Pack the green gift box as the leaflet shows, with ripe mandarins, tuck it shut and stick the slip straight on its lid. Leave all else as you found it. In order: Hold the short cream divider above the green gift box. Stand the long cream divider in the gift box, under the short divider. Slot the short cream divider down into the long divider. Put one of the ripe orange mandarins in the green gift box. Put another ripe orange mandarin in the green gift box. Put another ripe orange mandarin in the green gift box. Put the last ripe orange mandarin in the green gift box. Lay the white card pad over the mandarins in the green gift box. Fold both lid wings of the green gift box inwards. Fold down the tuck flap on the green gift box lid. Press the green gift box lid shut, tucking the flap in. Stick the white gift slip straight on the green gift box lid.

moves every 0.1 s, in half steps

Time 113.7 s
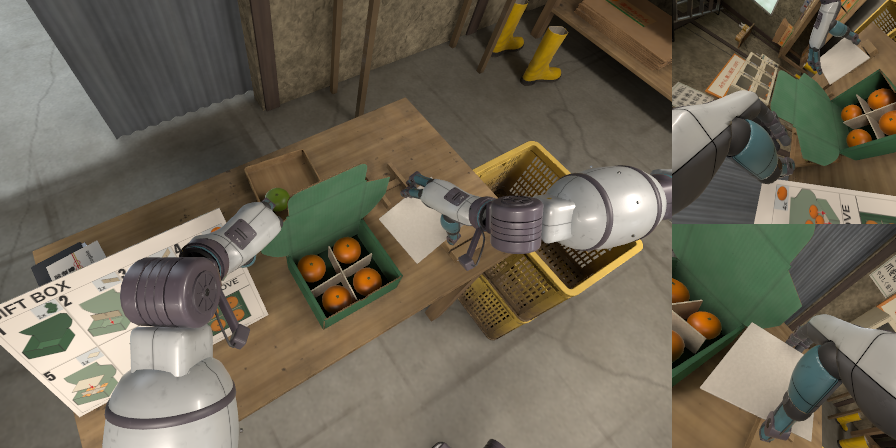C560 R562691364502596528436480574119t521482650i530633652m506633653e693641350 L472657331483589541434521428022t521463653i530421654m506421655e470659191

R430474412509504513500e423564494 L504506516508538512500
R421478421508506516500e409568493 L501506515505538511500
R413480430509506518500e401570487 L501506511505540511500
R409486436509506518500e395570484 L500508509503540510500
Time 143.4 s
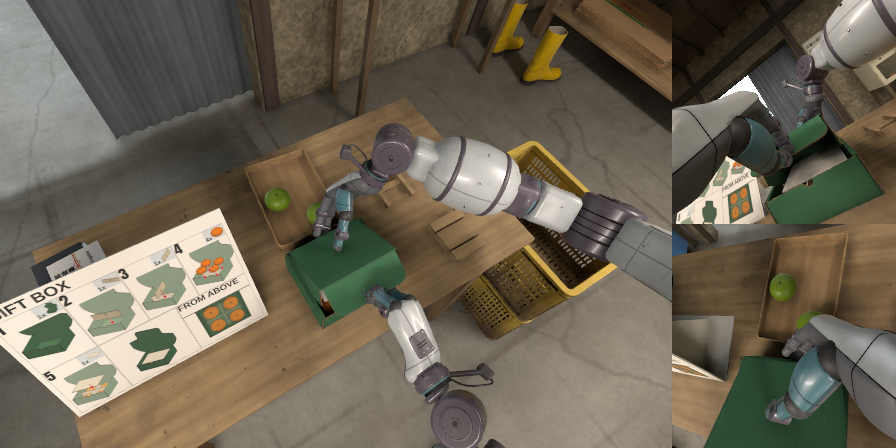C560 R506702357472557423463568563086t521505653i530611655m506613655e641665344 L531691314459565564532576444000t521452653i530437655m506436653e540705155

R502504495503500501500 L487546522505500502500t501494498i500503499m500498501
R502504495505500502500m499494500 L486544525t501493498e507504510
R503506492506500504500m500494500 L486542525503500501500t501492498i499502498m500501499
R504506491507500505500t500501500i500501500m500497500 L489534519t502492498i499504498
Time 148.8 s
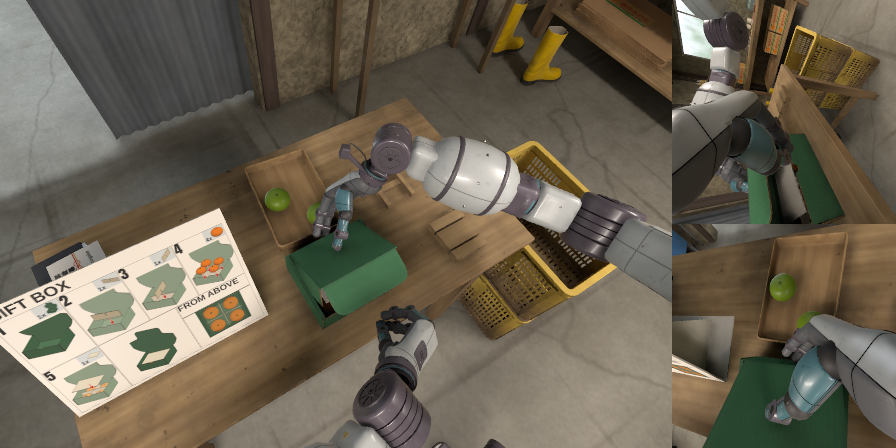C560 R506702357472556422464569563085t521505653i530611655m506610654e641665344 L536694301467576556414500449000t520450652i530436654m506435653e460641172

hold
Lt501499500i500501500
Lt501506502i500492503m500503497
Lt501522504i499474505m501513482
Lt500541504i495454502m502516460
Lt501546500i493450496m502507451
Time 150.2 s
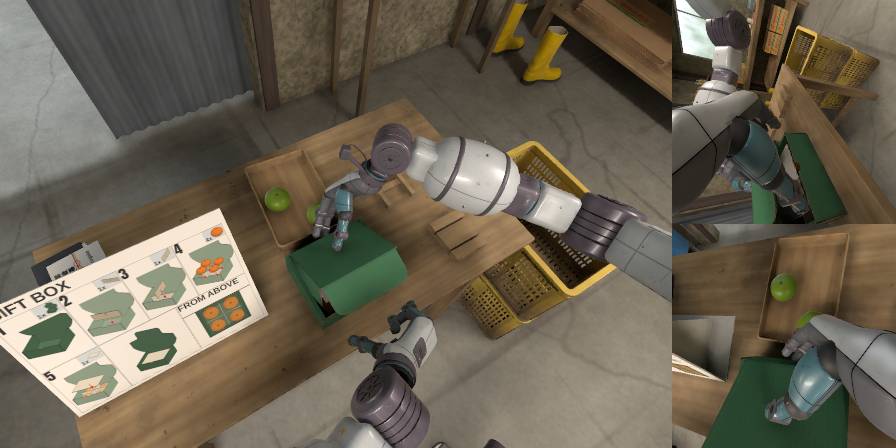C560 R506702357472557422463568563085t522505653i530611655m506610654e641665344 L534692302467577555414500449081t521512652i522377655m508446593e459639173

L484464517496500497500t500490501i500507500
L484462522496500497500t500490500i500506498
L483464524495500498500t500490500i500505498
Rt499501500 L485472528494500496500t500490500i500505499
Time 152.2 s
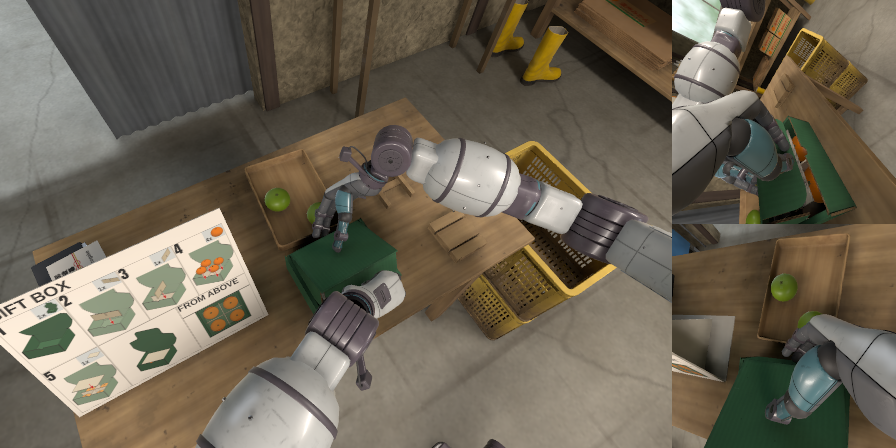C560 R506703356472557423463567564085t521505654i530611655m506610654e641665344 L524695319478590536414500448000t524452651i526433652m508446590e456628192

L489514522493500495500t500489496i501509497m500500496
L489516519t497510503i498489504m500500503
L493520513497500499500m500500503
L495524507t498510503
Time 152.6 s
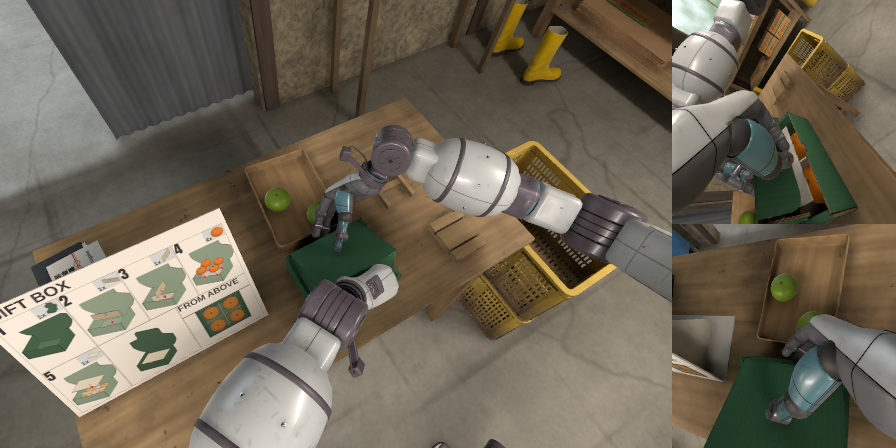C560 R506703356472557423463567564085t521505654i530611655m506610654e641665344 L523698322480592533414500448000t523455652i524427655m508446591e456629196

L496522505t498507501m500499502
L497524504499500498500t498505501
L497522504
L497522504m500500501
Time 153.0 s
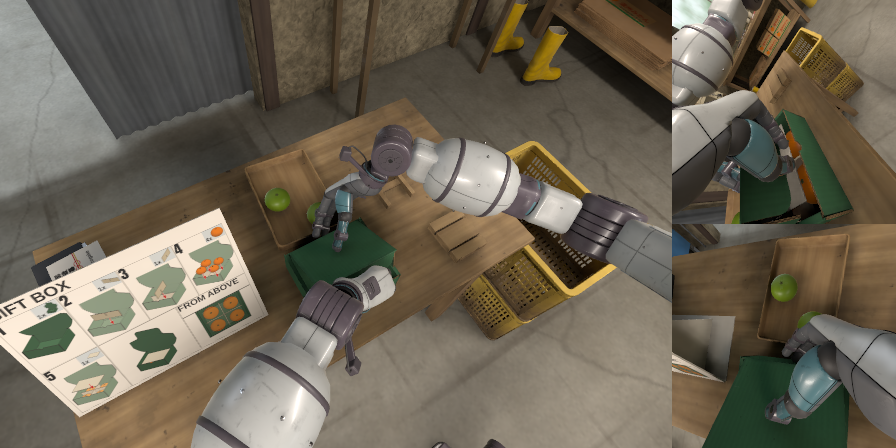C560 R506702356472557423463567564085t522505654i530611655m506611654e641665344 L522703322481593532414500448007t522462654i524424655m508446592e457631197

L497520504t498501500
L497520504t499499500
L497518504t501498500
Rt499500499 L497512504
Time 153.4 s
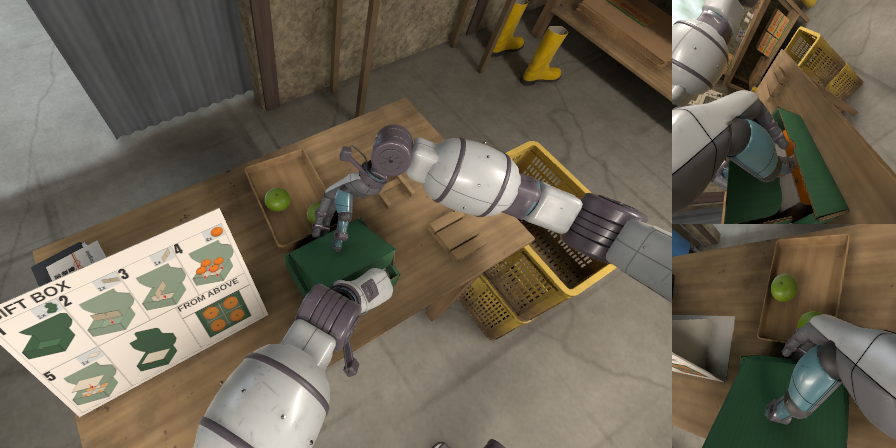C560 R506702356472557423463567564085t522505654i530611655m506611654e641665344 L522706323481593533414500449006t521461654i524424655m508446593e458632197

Rm499500501
hold
hold
L498508505497504499500
Rm500499500 L496514509495508498500e498488523
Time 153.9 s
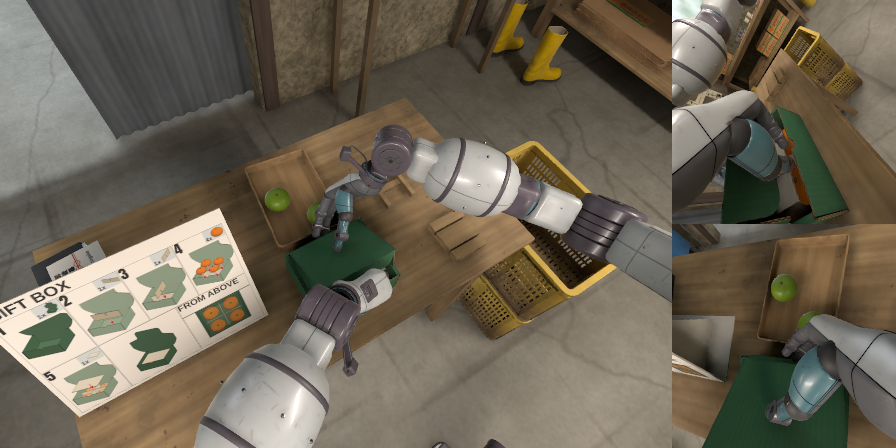C560 R506702356472557423463567564086t521505653i530611655m505612655e641665344 L522707323481593533414500450005t521460654i524424655m508446593e458632197

Rt500500501 L495518512495508498500
L495516512495506498500
L496518506m501500500
L497516504
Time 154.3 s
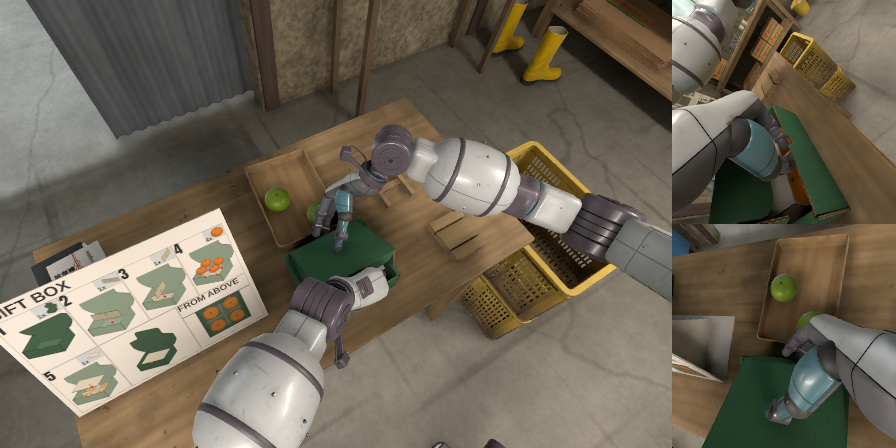C560 R506703357472557423463568564086t522505654i530611655m506611655e641665344 L521711325484594531411500454005t522460654i524424655m509446593e458631201

Rm500499499
Lt500501500
hold
Rm500498500 Lt500496500i501505500m499500500
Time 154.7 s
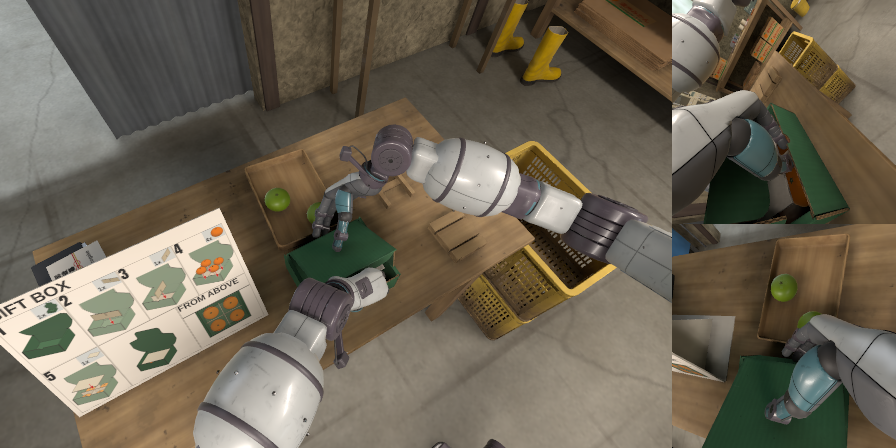C560 R506703357472557423463568563086t522505654i530611655m506611654e641665344 L521711325484594531411500454003t521458653i524424655m509446593e458632201

Lt500495500i501506500
Rt499500499 Li501507500
Lt500496500i501507500
Lt500496500i501507499
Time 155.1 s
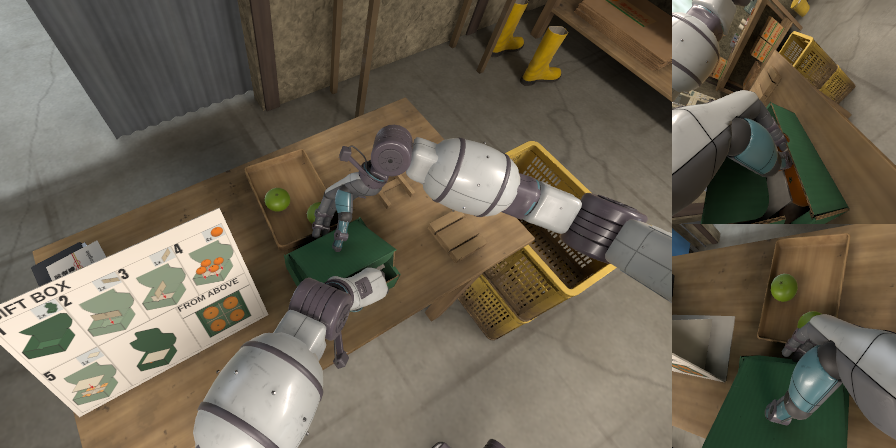C560 R506703357472557423463568564086t521505653i530611655m506611654e641665344 L521712325484594531411500454000t522453653i524430656m508446593e458632201

Rm500498500 Lt500496500
Lt500497499i501507498
Rt500501500 Lt501489496i502514496m500500497
Lt502481493i504521492m501501496
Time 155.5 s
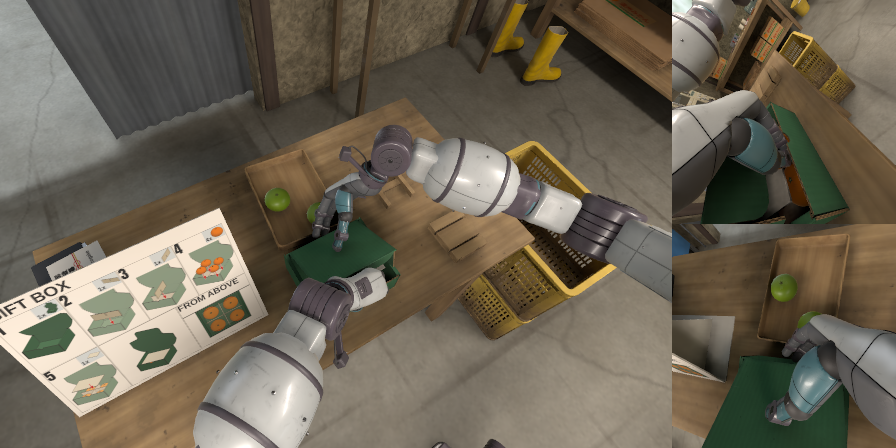C560 R506703357472557423463567564086t521505653i530611655m506611654e641665344 L521712325484594531411500454000t522452653i525433656m508446592e458632201

Lt502479492i504523491m501500496
Lt502478492m500500496
Rt499501501 Li502522491m500500496
Rm500499501 Lm500500496
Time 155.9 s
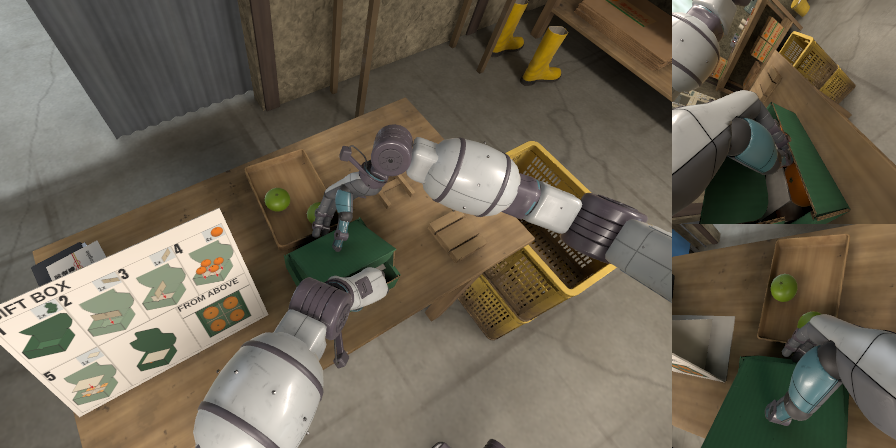C560 R506702357472557423463568564085t522505653i530611655m506610654e641665344 L521712325484594531411500454000t522451653i527435656m508445587e458632201

Lm500500496
hold
Lt503478492m500500496
hold
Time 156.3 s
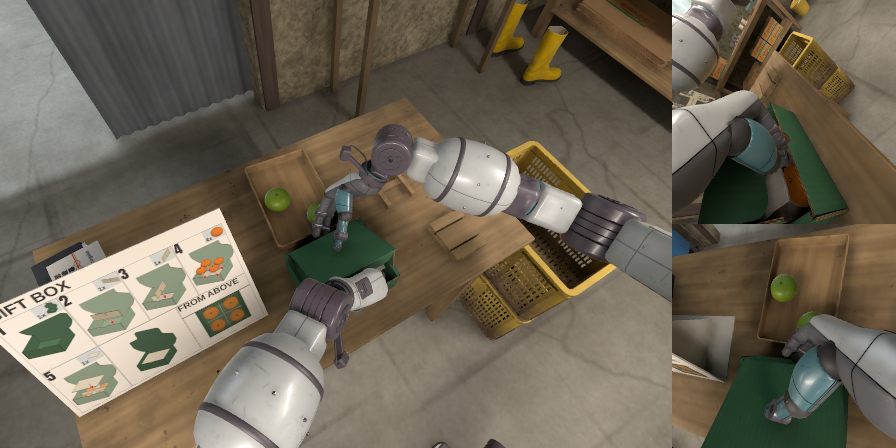C560 R506702357472557423463568564085t522505654i530611655m506610655e641665344 L521712325484594531411500454000t521451653i525435655m508445583e458632201

L499502503501498497500m501500496
Rm500500499
Rt499500499 L501500502501496497500
L502500504501496497500
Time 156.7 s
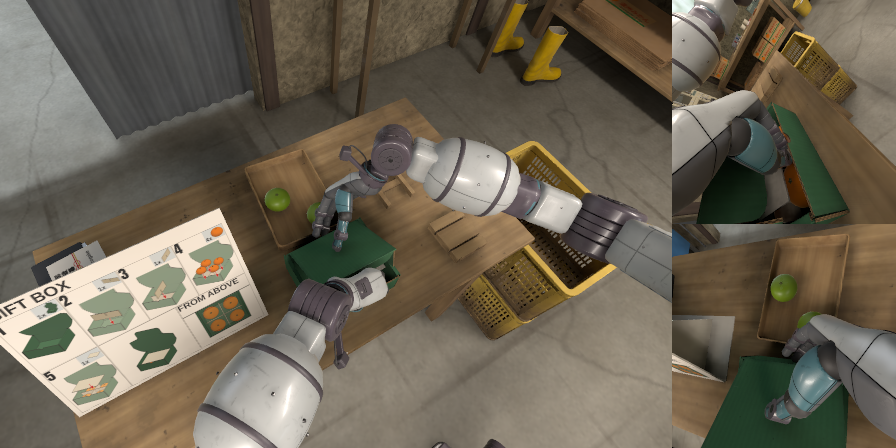C560 R506702357472557423463568563085t522505654i530611655m506610654e641665344 L521712325485594531412501453000t521451653i525435655m509445579e458633201

Rt498500499 L502500504503496496500
hold
L501500502501498497500
Rt498501500 L502500504501496497500
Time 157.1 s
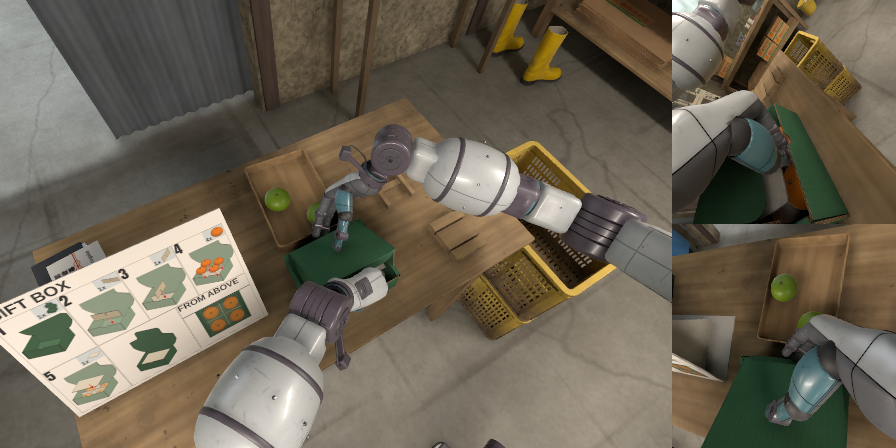C560 R506702357472557423463568563086t522505653i530611655m506611654e641665344 L522712325486594532413503451000t521451653i525434655m509445579e458633200

L502500504503496496500
Rt498501501
hold
hold
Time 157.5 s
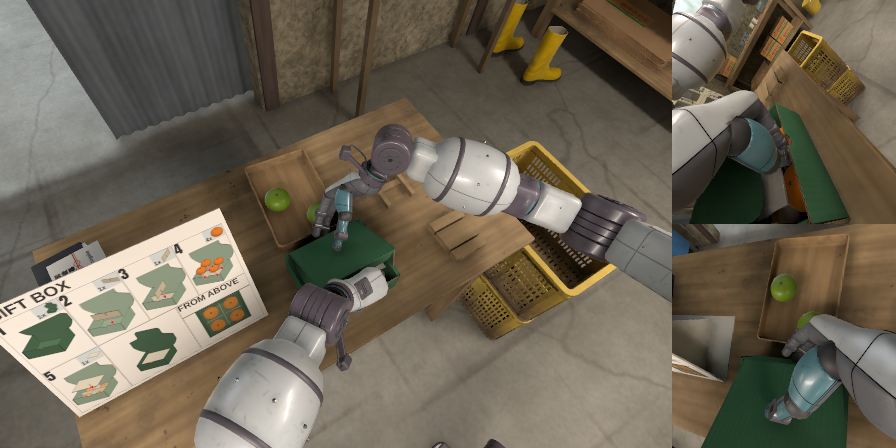C560 R506702357472557423463568563085t522505654i530611655m506610654e641665344 L522712326486593533414505450000t521451653i525434655m509445579e458634199

Lt504478491i504522491m500499500
hold
Lt503486495i503515495
Lt500497499i500504499m500501500
Lt499501500i499500500
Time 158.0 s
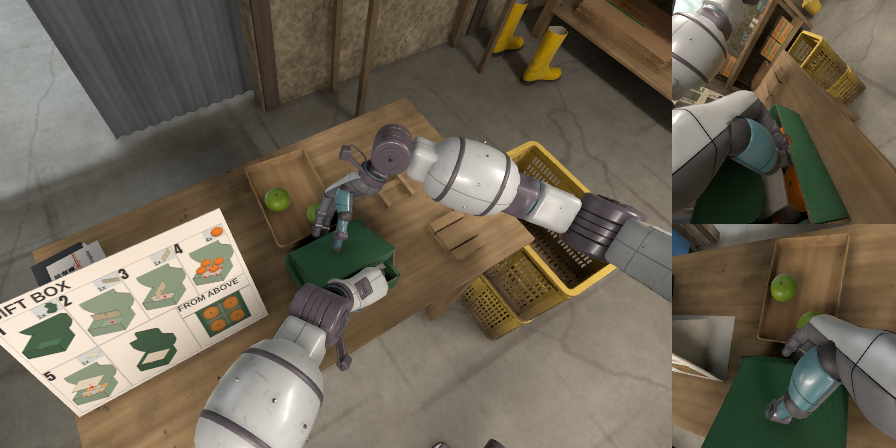C560 R506702357472557423463568563085t522505654i530611655m506610654e641665344 L522712326486593533414505450000t521453653i525434656m509445578e458634199

Rt498500499 Li499499500
Lt500500499
L500500500t500501500i500499500
Lt500503500i499495500
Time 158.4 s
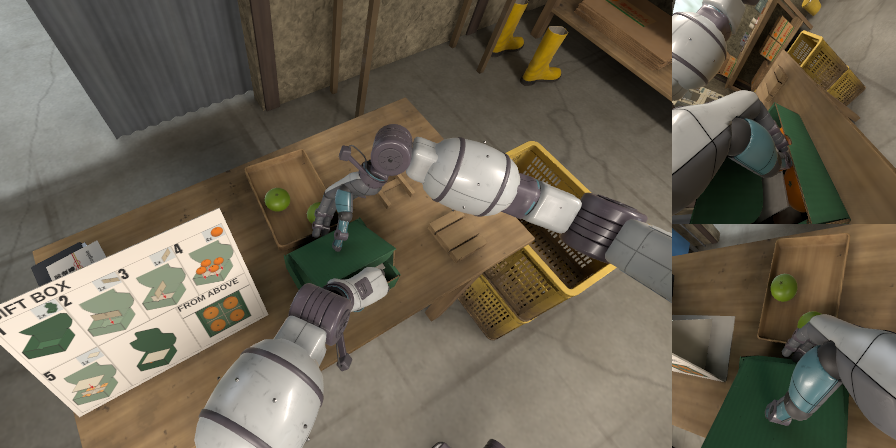C560 R506702357472557423463568563086t522505653i530611655m506610654e641665344 L522712326486593533414505450000t521455653i525435655m509446578e458634199

Lt500506500i498487500m500500503
Lt501507499i498484499m500500510
Lt501505500i499487500m500500510
Rt497501500 Li500499499m499500508
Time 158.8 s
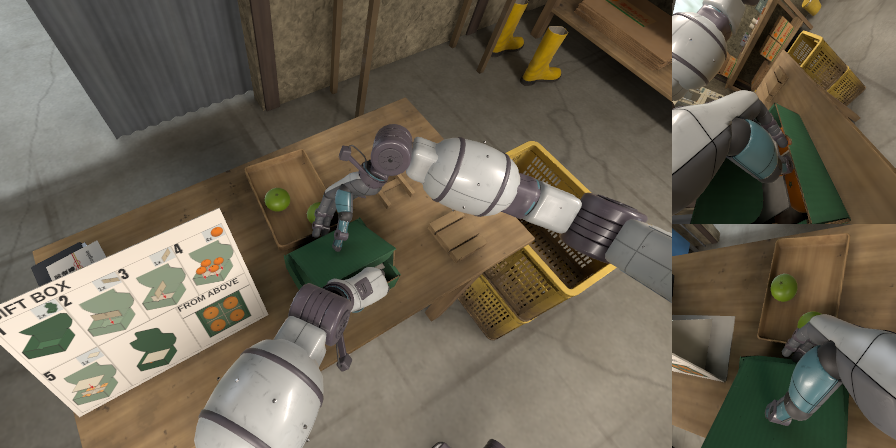C560 R506702357472557423463568563085t522505653i530611655m506610654e641665344 L522712326487593533414505450007t521461653i523420655m509446588e458634199

Li500504500m499497510
Lt500502500m499498509
Li500502500m500498508
Rt497501501
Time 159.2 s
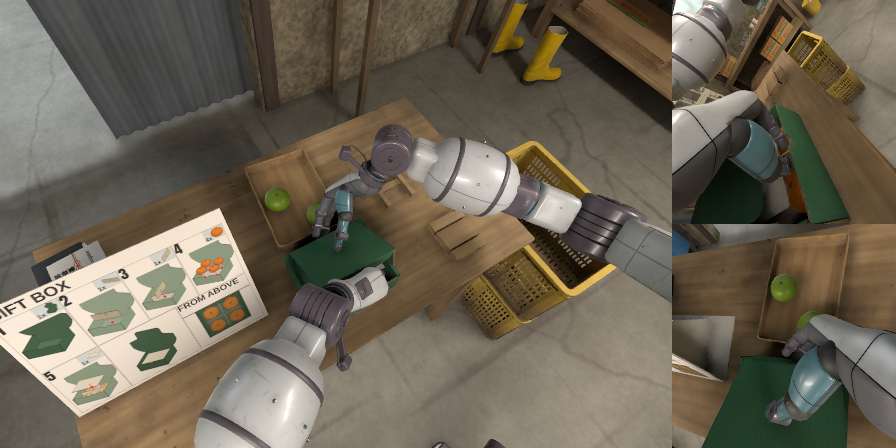C560 R506702357472557423463568563085t521505653i530611655m506610654e641665344 L522712326487593533414505450007t521462653i524424655m508445598e458634199

Lm500499503
L500498500t500501501m500499503
L502490499m500501500
L503482496498500501500
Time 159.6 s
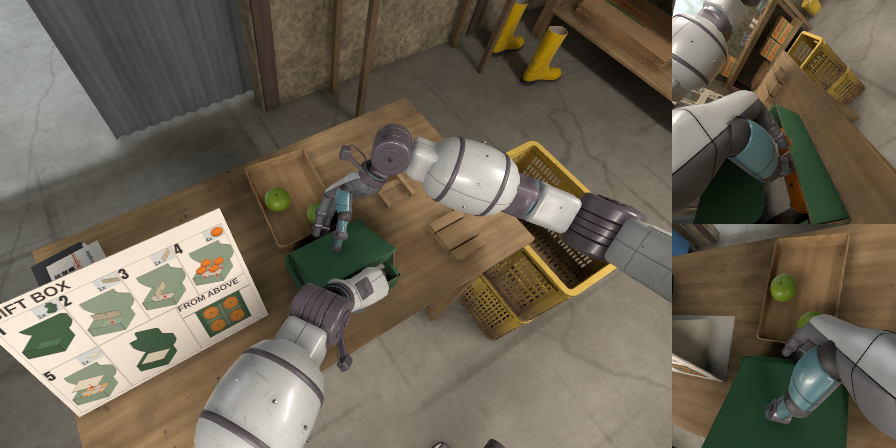C560 R506702357472557422463568563085t521505654i530611655m506610654e641665344 L522711325486593533414505450008t521463654i524425655m508445600e458634199

Rt497501499 L504476494t500499500m500502498
L503476492499498503500t500497500m500500499
L504474491503498505500m500500498
L504474491505500506500t500498500m500500497
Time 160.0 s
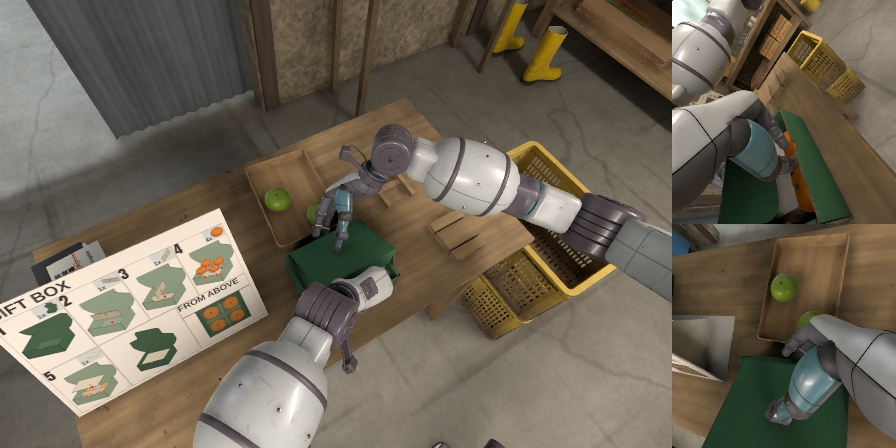C560 R506702357472557423463568563085t521505653i530611655m506610654e641665344 L523706324483593534414503449005t521460654i524425655m508445598e457632198

L507474492508500507500m500500497
L505474493509500509500m500500496
L505474493512500510500m501500496
L504472495514500511500
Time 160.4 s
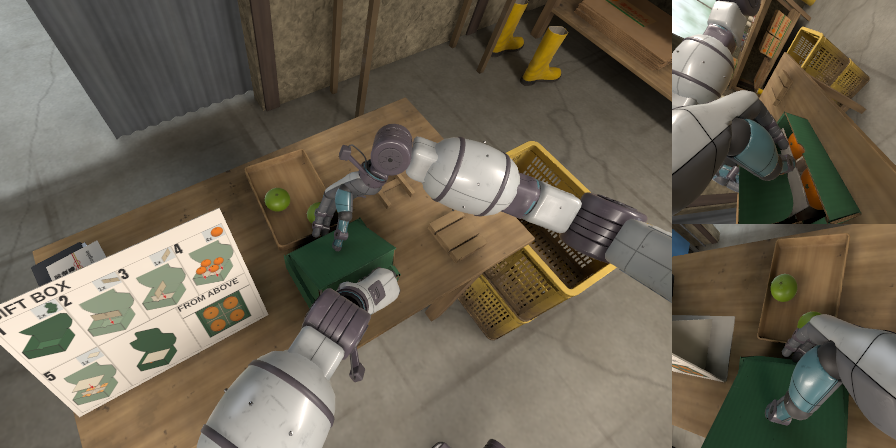C560 R506702357472557423463568563086t521505653i530611655m506610654e641665344 L524700322478589540414501450004t523460654i524425655m509445593e457632194

L505474497514500511500t497499499m500500499e499500485
R499502498503498501500 L505480497513500512500
R499504498506500504500 L503494496512500510500m500500501
R499506498510500506500 L504506494510500506500t497500500
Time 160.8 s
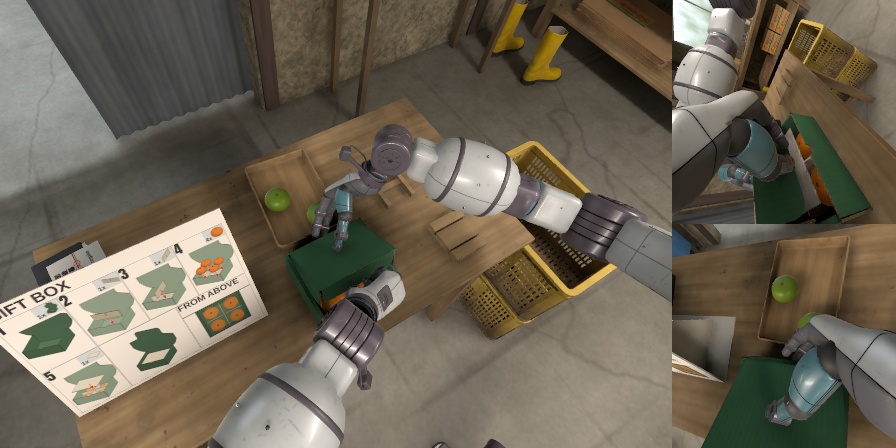C560 R506703357471558424462566564086t521504653i530611655m506610654e641665344 L525697322472583548414500450003t522459653i524425655m509445593e457633191

R500506496510500506500t498502500 L502512495510500506500
R500502496509500504500 L502510495510500506500
R501504497506500504500 L503512496509500504500
R501504497506500504500t498503500 L501508497506500504500t498501500
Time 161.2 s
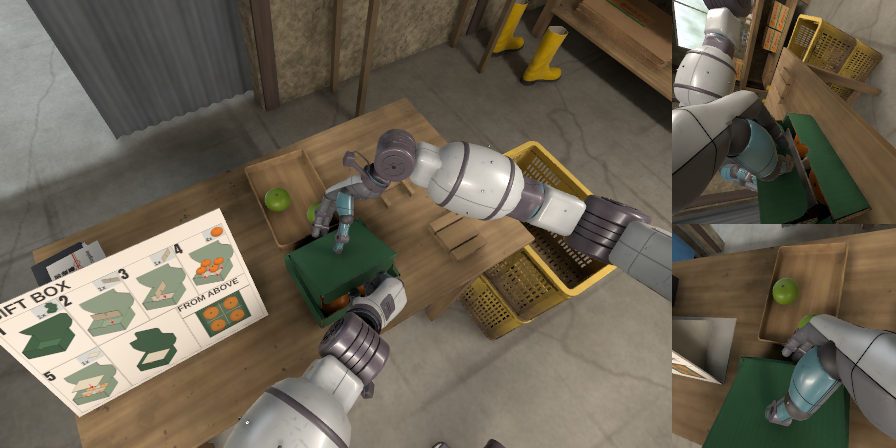C560 R506703356470560426460562567087t521504653i530611655m506610654e643666344 L525699321469579552414500449003t521459653i524425655m509445593e458637188

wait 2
Rt498504500
hold
Rt498504501 Lt498501500
R501504497505500502500 L502504499504500503500t498502500
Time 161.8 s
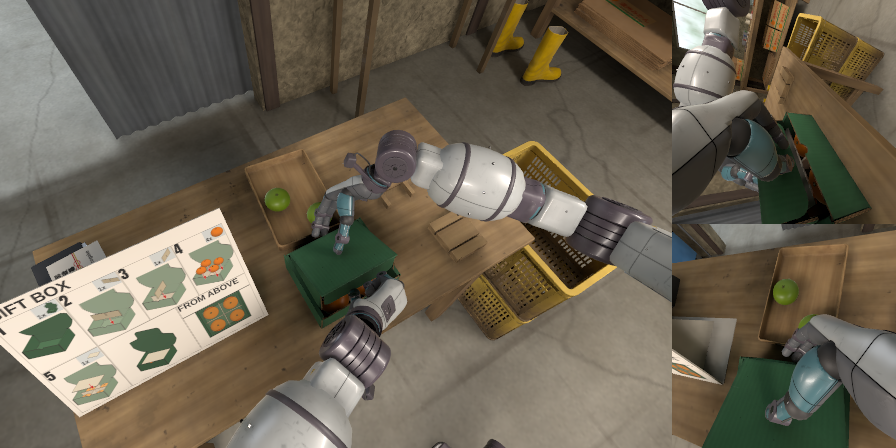C560 R506703356470561427460562568086t521504653i530611655m506610654e644666343 L525699321469579553414500449003t521459653i524425655m509445593e459638187

R502504495510502506500 L504510495509498504500
R504506491513502509500t498504500 L506510490512498505500
R503506489516500510500t499505500 L508506485512500505500
R503504492513500509500 L508498485507500505500
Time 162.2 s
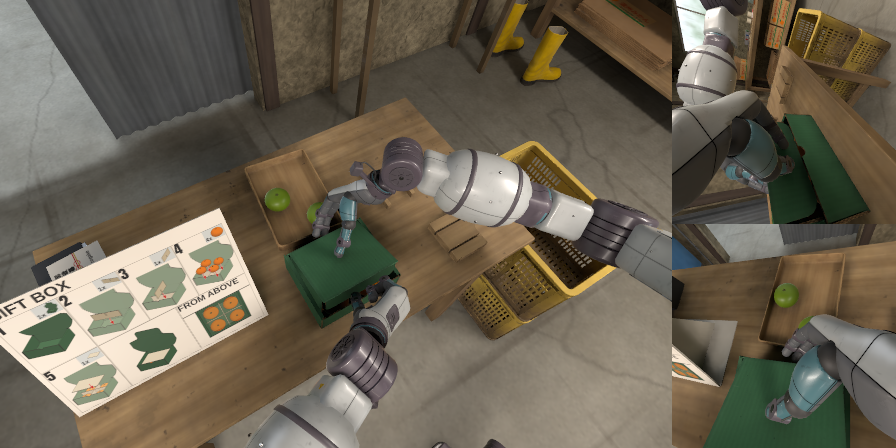C560 R507704355467565432457554573084t521507654i530611655m506610654e648667342 L526700319466574558414501449005t521460653i524425655m509445593e461643183

R500504496509500504500 L509500482
R501508497507500505500t499502500 L508492485501500502500t499500501
R500506496510500506500t498501500 L510488484
R503508492515500508500 L510482484t501499500
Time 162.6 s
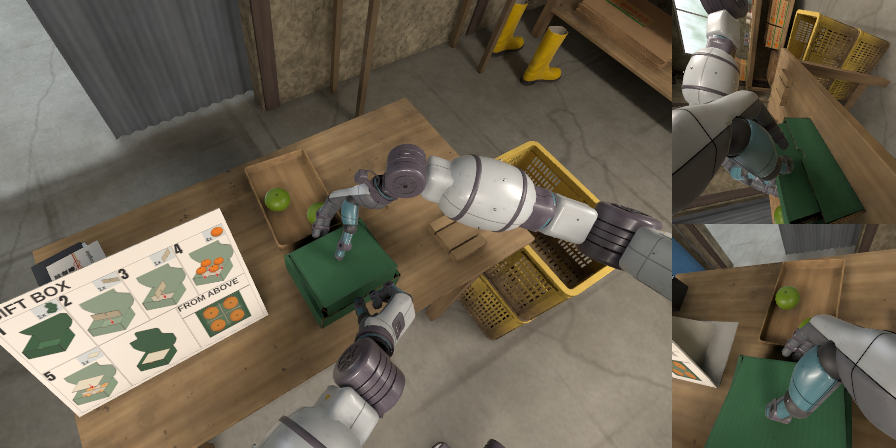C560 R507705355464568436455548575084t521507654i530611655m506610654e650668341 L528699316465573559414500449005t520460654i524425655m509445593e461644180

R504506491518500509500 L511476483
R505508488520500512500 L510472484
R505510488521502514500t499500499 L510468484t501500500
R504510491522502513500t498499499 L507468487
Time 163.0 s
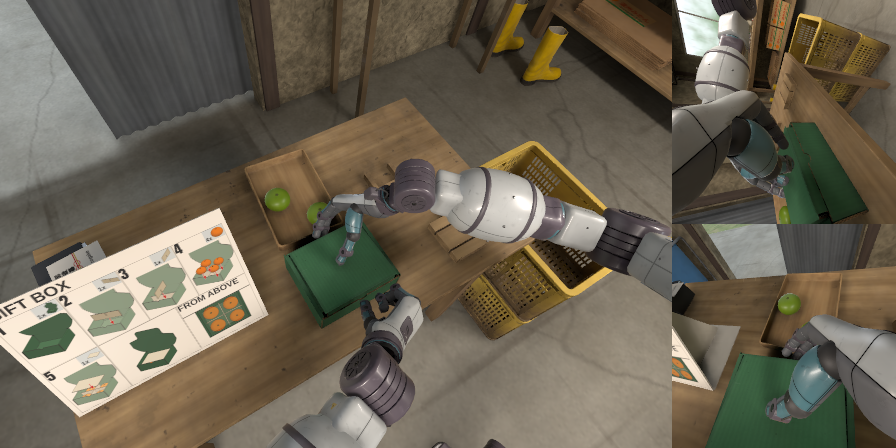C560 R508706353459573445453535581083t522508653i530611655m506610654e656671339 L530693313465573559414500449004t521460653i524425655m509445593e460642178

R504512491522500513500t498498499 L506468490
R503510492520500512500 L504476494
R504508494514500511500t498498500 L503482496
R501504497t497499500
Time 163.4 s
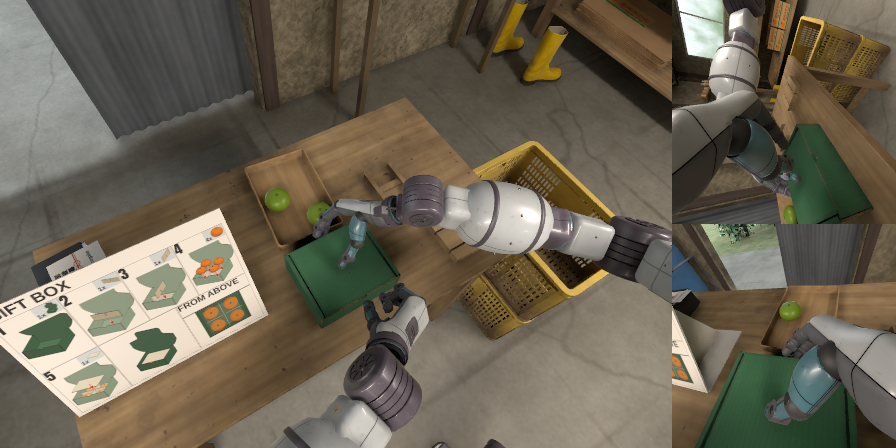C560 R508707353454575453451522584085t523506653i530611655m506610654e660673336 L531688311465573559414500449004t521460653i524425655m509445593e459640177

Rt497499500 L500496500
R498508496503500501500t496498500 L498500501
Rt495499500
hold
Rt494499500
hold
Rt493499500
L498498501
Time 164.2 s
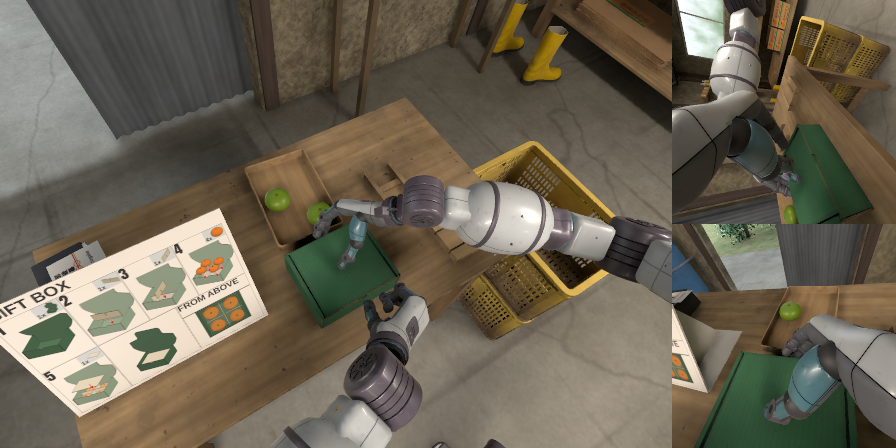C560 R508707353454575453450522584086t523505653i530611655m506610654e661673336 L531688311465573559414500449004t521460653i524425655m509445593e459640178

hold
Rt492500500
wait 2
Rt492499499 Li500499500
Lt500508502i500489503m499500508
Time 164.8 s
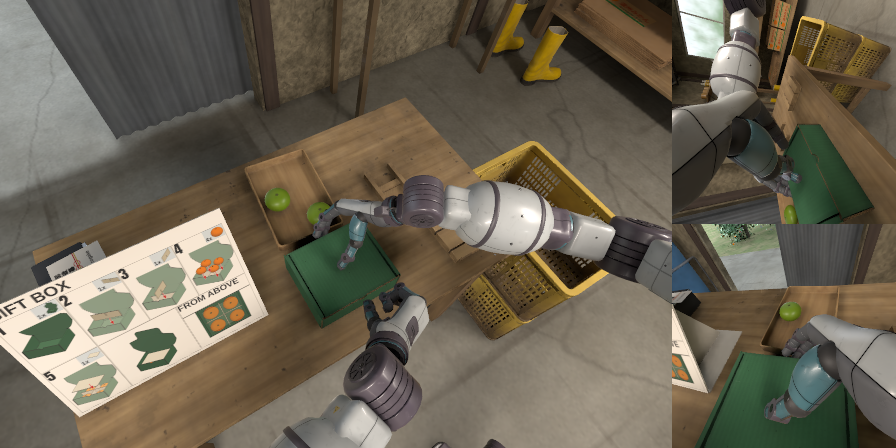C560 R508707352454575453451522584085t523505654i530611655m506610654e661673336 L531688311465573559414500449005t521460654i524424655m509445594e459640178

Rt491499498 Lt499526503i501471503m498490533
Lt500540501i503462501m497458554
Lt501542497i506461496m498430547
Lt501529495i505474495m499439523
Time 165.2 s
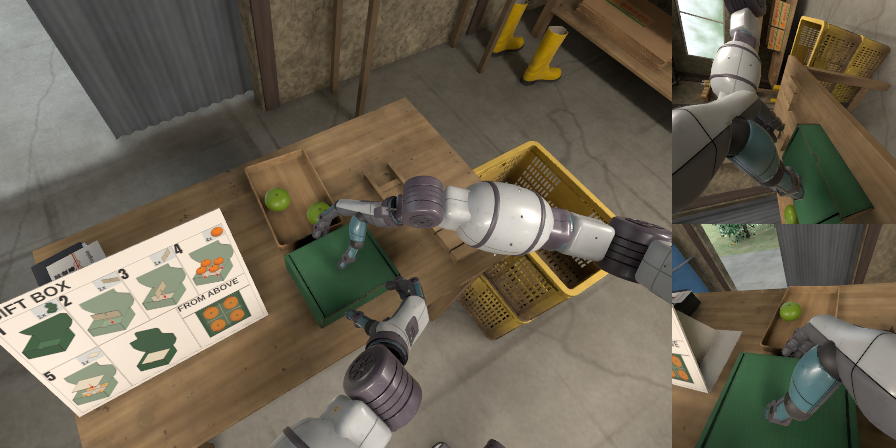C560 R508707352454575453451522584086t522505653i530611655m506610654e661673336 L531688311465573559414500449100t521505654i528378656m505391654e459640178

hold
Rt491500500 Lm500488500
hold
hold
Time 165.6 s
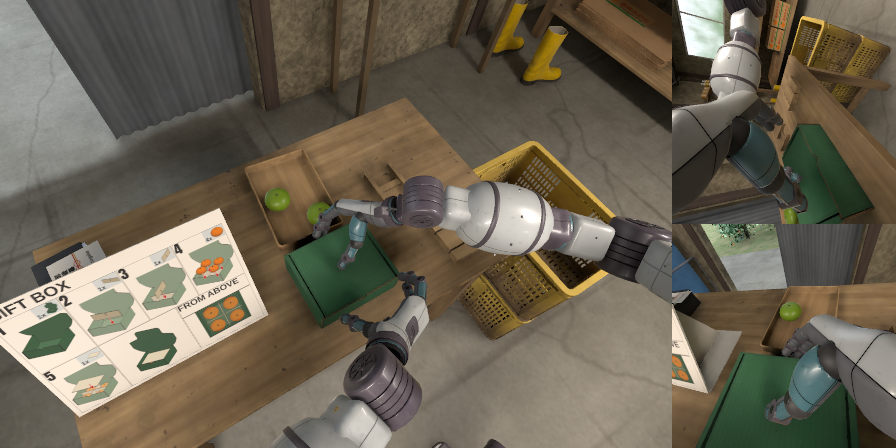C560 R508707352454575453451522584085t522505653i530611655m506610654e661673336 L531688311465573559414500449119t522513652i530370654m505370655e459640178

R502504499t491500499 L496502500t500491502i500504501m500505500e496492500
R500502500 L494502501t500487502i500507501m500509500
R500496500t491500499 L491502500t500486501i500509500m500511500
R501490502 L491502500t500488500i501506499m500511500
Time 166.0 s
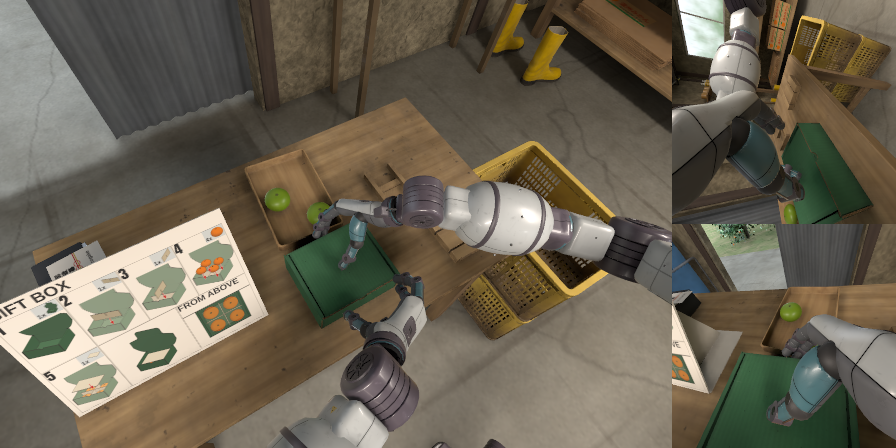C560 R508706352454575453451522584086t517504653i530611655m506610654e660673336 L530688311465573559414500449097t522499654i529382656m506380655e459639177

R501486502 L489502501t500490500i501504498m500510500
R499484503t498501500e502490508 L489504501499500498500t500490500i500505499m500510500
R497482504t506500501 L488504499t500490500i500507500m500510500
R497480504t507500501 L487504500t500490500i500510500m500511500
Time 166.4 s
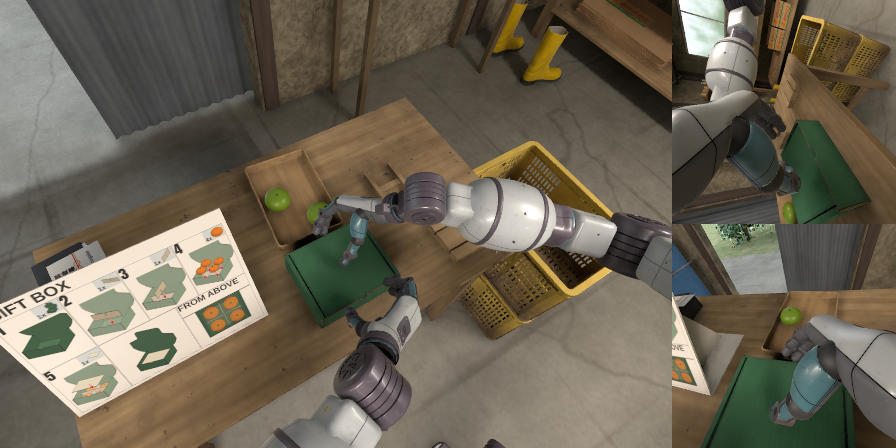C560 R508703353453576454451521584085t517505653i530611655m506610654e661672338 L527689311465573558414500449074t522486653i530390655m506394655e458637176

R499478503t506500500 L487502500500498500500t500491500i500510500m500511500
R498478501t503501500i500498500m500498500 L484502499t500492500i500511500m500511500
R499480503t502504500i500495500m500495500 L484500499t500492500i500510500m500511500
R498480501t501507500i500492500m500492500 L484500499t500492500i500511500m500511500
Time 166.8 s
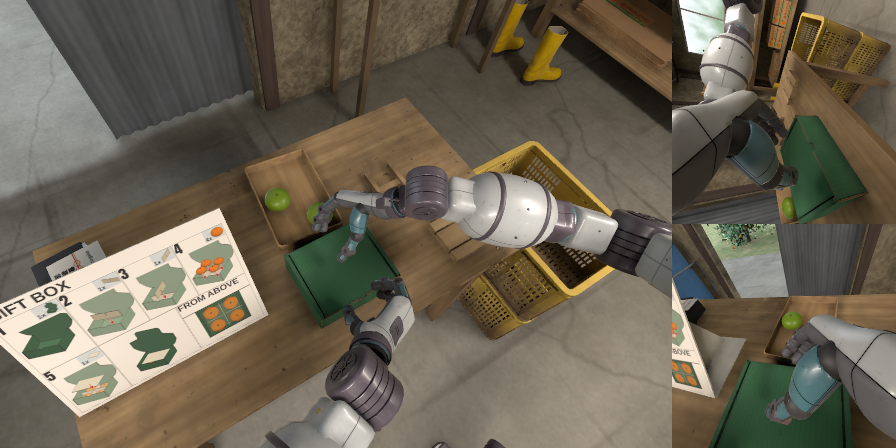C560 R507699353453576454450520584079t521507653i529607655m506607654e660671339 L524688311465573558415500448049t522476654i530403655m506408655e458636175

R499480503502498499500t500510500i500490500m500490500 L484500499t500498500i500511500m500505500
R499480503t500511500i500490500m500489500 L484502499t500498500i500505500m500503500
R501484502502496499500t500511500i500490500m500489500 L486500498t500497500i500504500
R500488500502496499500t500510500i500489500m500489500 L487500497t500494499i500503499m500503499
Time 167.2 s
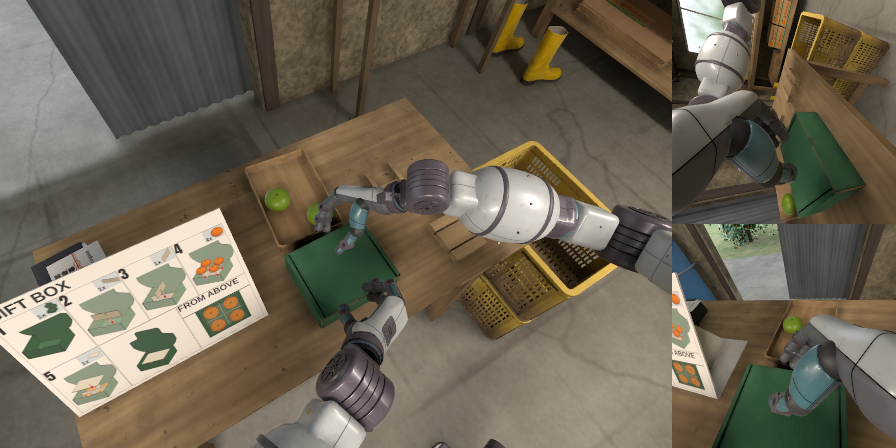C560 R508695354455577454449520584053t521521653i529594655m506593654e660669340 L521689311465573558415500448039t522472654i530412655m506413655e457634173

R500488500504496498500t500509500i500489500m500489500 L488498499498502501500t500499500i500501500m500501500
R500488500t500509500i500489500m500490500 L489500501t499500500i500501500
R500490500502498499500t500509500i500489500m500490500 L491500500t500501500
R500494500t500510500i500494500m500495500 L493502499500500500500
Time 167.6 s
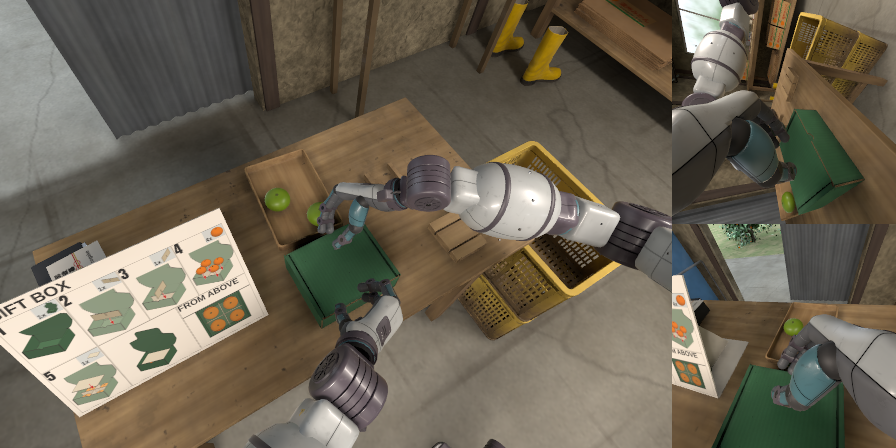C560 R508693354456578455448519583028t522532653i529580655m506580654e659668341 L519688311465574558414500449037t521471653i530414654m506414655e456632173

R500494500t500509500i500495500m500495500 L493500499
Rt500504499i500495499
R500500500t500499500i500498500m500499500 L497502499
Rt500501500m500499500
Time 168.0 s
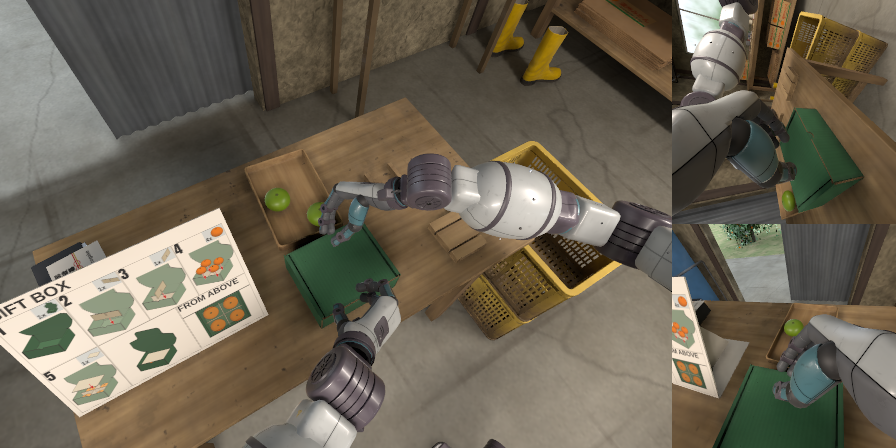C560 R508692354456578455448519583019t522537653i529576655m506577654e659668342 L518688311465573558414500449037t522471653i530414654m506414655e456632172

Rt500507499i500496499m500498499
Rt501516496i500489497m500494498
Rt500500501i500501500m500501500
Rm500502501 B504501500
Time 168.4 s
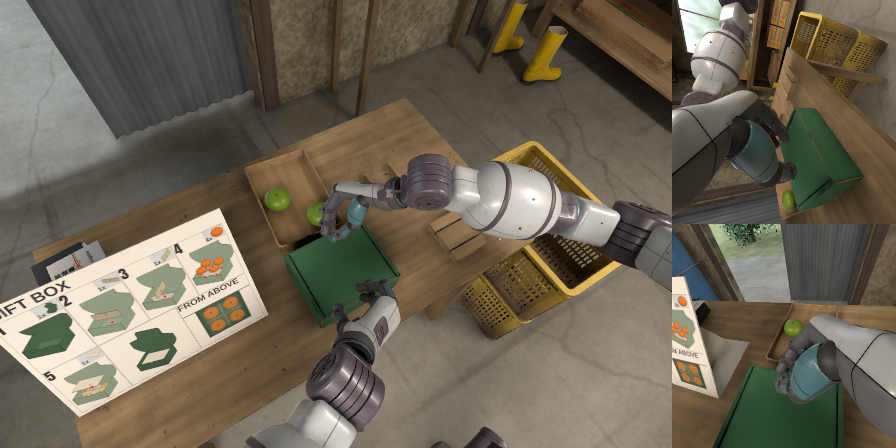C560 R508692354456578455448519583009t522544652i529572654m506574654e659668342 L518688311465573558414500449037t522471653i530414654m506414655e456632172

Rt499493502 B514502500
B530505501
B545507501
B556509501
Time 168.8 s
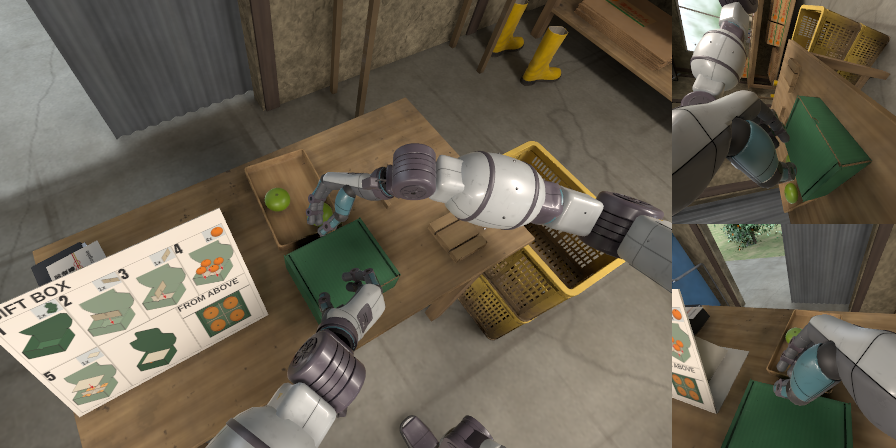C560 R498691361456578455448518583016t521540653i529576654m506576654e651668348 L509688318464573558414499448037t522471653i530414654m506414655e449632178

B561510500
B561510501
B555509501
B544507501
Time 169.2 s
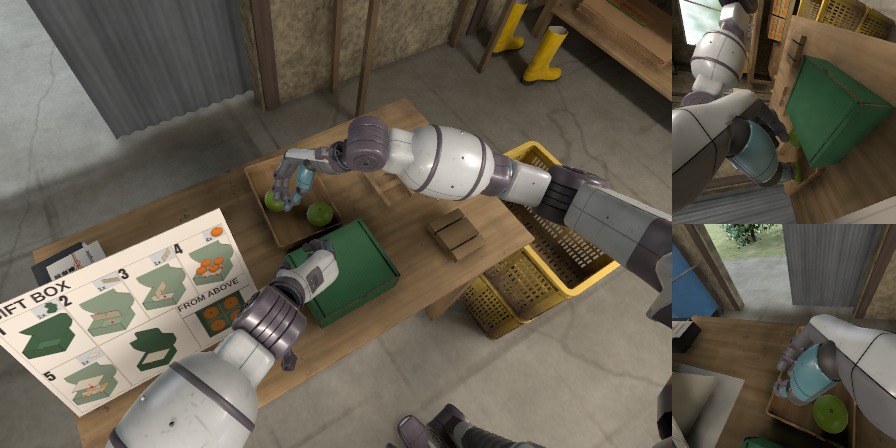C560 R478693377456578455447519583016t521540653i529576654m506576654e632668364 L489689334465574558414500448037t522471653i530414654m506414655e430632193

B529505500
L504496495
hold
hold
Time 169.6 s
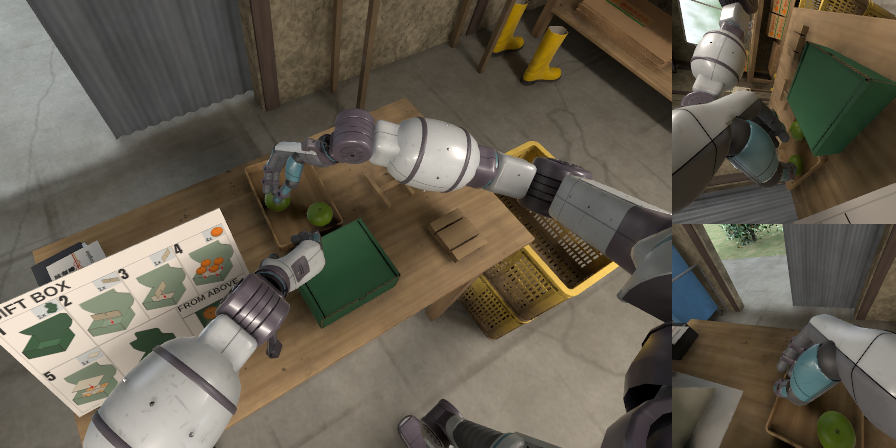C560 R474693380456578454447519583016t521540653i529576654m506576654e626668369 L485689337465574558414500448037t522471653i530414654m506414655e424632198

hold
hold
hold
hold
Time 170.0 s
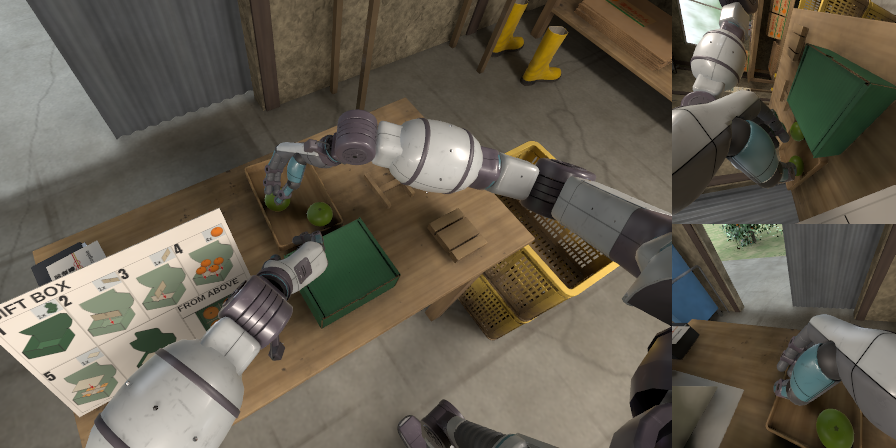C560 R475693380456578455447519583016t521540653i529576654m506576654e627668368 L485689337465574558414500448037t522471653i530414654m506414655e424632198

hold
hold
hold
hold
